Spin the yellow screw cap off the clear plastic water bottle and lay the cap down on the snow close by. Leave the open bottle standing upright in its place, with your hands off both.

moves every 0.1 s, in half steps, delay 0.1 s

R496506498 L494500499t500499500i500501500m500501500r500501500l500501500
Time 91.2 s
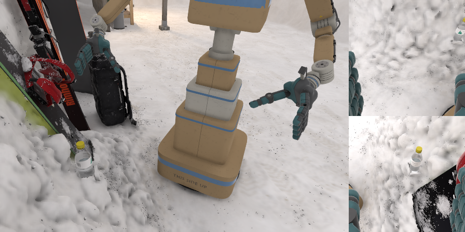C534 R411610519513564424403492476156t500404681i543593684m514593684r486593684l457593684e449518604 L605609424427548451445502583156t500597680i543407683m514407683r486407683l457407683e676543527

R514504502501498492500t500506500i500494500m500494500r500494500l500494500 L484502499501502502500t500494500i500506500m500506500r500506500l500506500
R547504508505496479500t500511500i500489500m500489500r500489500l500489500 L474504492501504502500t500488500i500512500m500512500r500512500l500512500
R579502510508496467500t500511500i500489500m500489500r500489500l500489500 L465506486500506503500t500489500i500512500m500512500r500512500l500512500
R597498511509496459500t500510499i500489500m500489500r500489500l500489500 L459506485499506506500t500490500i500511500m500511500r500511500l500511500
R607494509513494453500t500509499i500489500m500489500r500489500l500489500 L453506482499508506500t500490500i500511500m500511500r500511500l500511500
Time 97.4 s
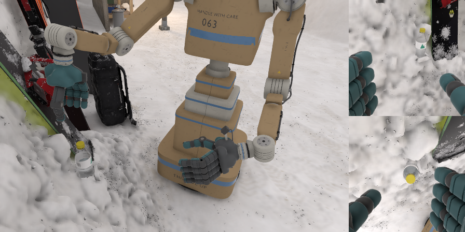C534 R408619430489599494499506600086t500442681i543554684m514554684r486554684l457554684e441576507 L526646400404527506506499600110t500570680i543434684m514434684r486434684l457434684e618604469

R498542497e497546500 L500542500e514542502
R498544497e498546501 L499544498e513542501
R499544498e497546502 L497542500e512542499
R497544500e496546501 L497540500e513542501
R496542498e496544501 L500540500e514542499
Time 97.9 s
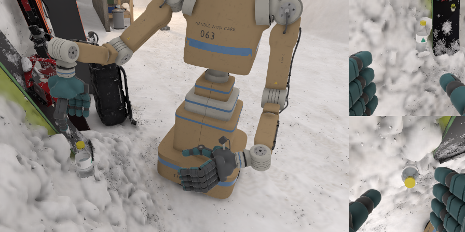C534 R408629430490599495499505600086t500442681i543554684m514554684r486554684l457554684e439588508 L526657400404527506506499600110t500570680i543434684m514434684r486434684l457434684e619616469

R498542497e496544501 L499542498e514542499
R498540497e494544502 L497540500e513542501
R499534498e491540501 L497532500e516542501
R497526500500500500500e491534501 L499524498e516536501
Re496520501 L499514498e514520499
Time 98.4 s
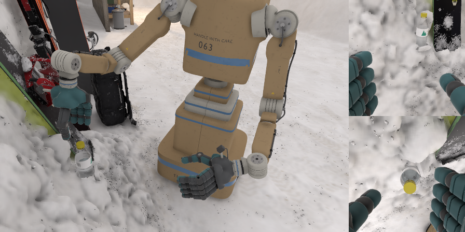C534 R408639430489599495499505600086t500442681i543554684m514554684r486554684l457554684e437599508 L525666400404527506506499600110t500570680i543434684m514434684r486434684l457434684e620628469

hold
R498504497 L497502500
hold
hold
hold
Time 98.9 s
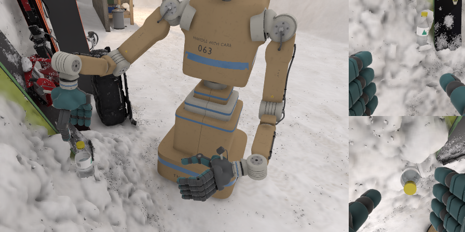C534 R408640430489599494499506600086t500442681i543554684m514554684r486554684l457554684e436601508 L525667400404527505505500600110t500570680i543434684m514434684r486434684l457434684e620630469

R503522498507508493500t500504500i500496500m500496500r500496500l500496500
R508540497514518485500t500510500i500490500m500490500r500490500l500490500
R509560496515520484500t500511500i500488500m500488500r500488500l500488500
R506572498513514488500t500512500i500488500m500488500r500488500l500488500
R503570498507508493500t500512500i500488500m500488500r500488500l500488500
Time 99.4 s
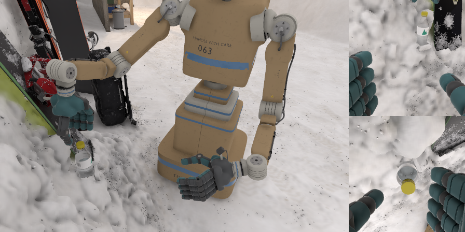C534 R410647430498600503509497600072t500449681i543546684m514546684r486546684l457546684e438601502 L525667400404527505505499600110t500570680i543434684m514434684r486434684l457434684e620630469

R500560497t500512500i500488500m500488500r500488500l500488500
R499550498t500512500i500488500m500488500r500488500l500488500
R499544498t500513500i500488500m500488500r500488500l500488500
R496528498t500513500i500488500m500488500r500488500l500488500
Rt500513500i500489500m500489500r500489500l500489500
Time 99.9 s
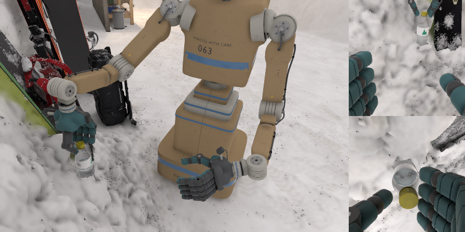C534 R411662430501600506513494599039t500464681i543528684m514528684r486528684l457528684e443604499 L525667400404527505505499600110t500570680i543434684m514434684r486434684l457434684e620630469

Rt500512500i500494500m500494500r500502500l500494500
Rt500505498i500498499m500498499r500498499l500498499
Rt500514494i500495497m500495497r500495497l500495497
Rt500521490i500490496m500490496r500490496l500490496
Rt500522490r500490496
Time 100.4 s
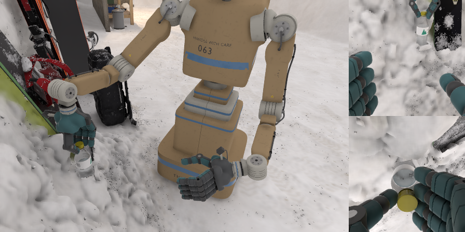C534 R410663430501600506513494599023t500473681i543521684m514521684r486521684l457521684e443604499 L525668400404527505505499600110t500570680i543434684m514434684r486434684l457434684e620630469

Rt500524489i500489496m500488496r500488496l500489496
Rt500525489
Ri500488496
Rr500487496
hold
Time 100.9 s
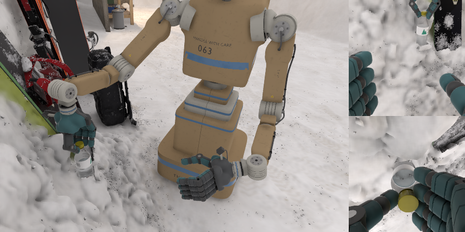C534 R410663430501600506513494599021t500474679i543521683m514521683r486521683l457521683e443604499 L525668400404527505505499600110t500570680i543434684m514434684r486434684l457434684e620630469

hold
hold
R498504497
R495506496
hold
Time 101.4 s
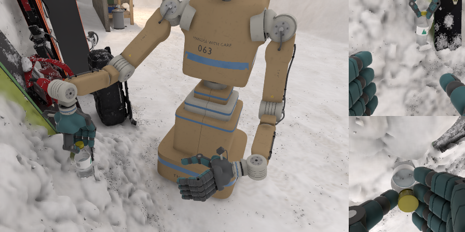C534 R410663430501600506513493599021t500474679i543521683m514521683r486521683l457521683e443604499 L525668400404527505505499600110t500570680i543434684m514434684r486434684l457434684e620630469

hold
hold
R499500498 L490502497
R502494499 L481502491500498503500
R500480500 L476502488500496503500
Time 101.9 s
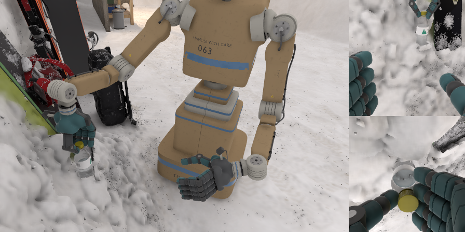C534 R410663430501600507513493599021t500474679i543521683m514521683r486521683l457521683e443604499 L525668399404527505505499600110t500570680i543434684m514434684r486434684l457434684e620630469

R499464498 L472502486500494503500
R502450489t500526489i500487496m500486495r500486495l500487496 L465500486500494503500
R509448479499498498500 L462500485501494504500
R523458461498496494500 L461500484501492504500
R538474443497496492500 L460500482501492504500
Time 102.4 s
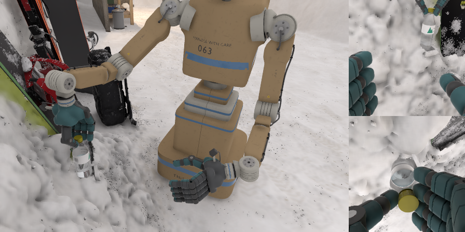C534 R412652427501600506512494599020t500474679i543521683m514521683r486521683l457521683e441601498 L517667396403523501501500600110t500570680i543434684m514434684r486434684l457434684e614630467

R547484432495496494500 L460500482500492503500
R550488429496494495500 L460498482500492503500
R553490430498494494500 L460500482502492503500
R556492430498494494500 L460500479502492503500
R557490432499494496500 L460498479501492504500
